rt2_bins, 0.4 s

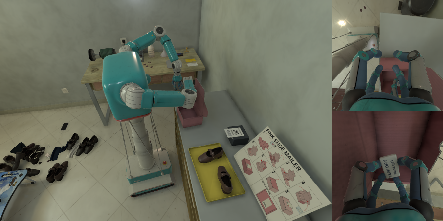R 461 23 938, 11 6 -99, -67 75 -3, 39, tips 0 -26 123, 35 0 123, 0 26 122, -15 0 122. L 407 187 992, 0 -1 -100, 74 67 0, 37, tips 0 25 123, 26 0 123, 0 -25 123, -25 0 123. Base. Camera 53 -998 1842, 14 73 -67, 97 -25 -6

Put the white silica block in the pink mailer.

0 129 128 80 128 128 128 207 128 128 128 128 128 128 128 128 128 128 128 128 128 128 128 128 128 128 180 128 128 128 128 128 128 128 128 128 128 128 128 128 128 128
